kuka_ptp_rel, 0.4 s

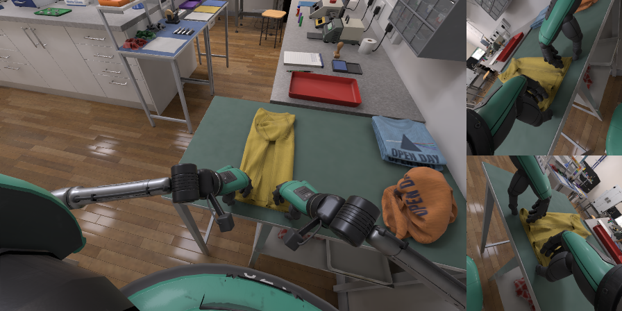R joints 15 50 -52 134 22 -60 28, 323 -56 917, 5 4 -100, 77 64 6, 27, tips 15 27 124, 21 69 126, 4 69 125, -13 67 122, -28 69 109. L joints 20 57 -58 135 20 -56 38, 322 73 917, 6 -5 -100, -80 60 -8, 26, tips 15 -27 124, 21 -68 125, 4 -69 125, -13 -67 122, -27 -69 110. Torso joints 363. Base. Head 15 50. Camera 86 20 1414, 60 17 -78, 26 -97 -1

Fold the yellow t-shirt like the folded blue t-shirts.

R: PTP_REL {A1 0.36, A2 -0.61, A3 -0.13, A4 -0.40, A5 0.03, A6 -0.30, A7 -0.16}
R: GRIP(15.4)
R: SET_thumb({thumb_x -0.8, thumb_y 0.8, thumb_z 1.5})
R: SET_index({index_x 0.0, index_y -3.1, index_z 0.5})
R: SET_middle({middle_x 0.0, middle_y -4.8, middle_z 0.1})
R: SET_ring({ring_x 0.0, ring_y -3.6, ring_z 0.0})
R: SET_little({little_x -0.2, little_y -3.3, little_z 0.0})
L: PTP_REL {A1 0.21, A2 -0.38, A3 -0.04, A4 -0.40, A5 0.13, A6 -0.03, A7 -0.20}
L: GRIP(20.0)
L: SET_thumb({thumb_x 0.2, thumb_y -2.6, thumb_z 0.1})
L: SET_index({index_x 0.0, index_y 3.8, index_z 0.3})
L: SET_middle({middle_x 0.0, middle_y 4.3, middle_z -0.5})
L: SET_ring({ring_x 0.0, ring_y 3.0, ring_z 0.1})
L: SET_little({little_x -0.2, little_y 4.3, little_z 0.1})
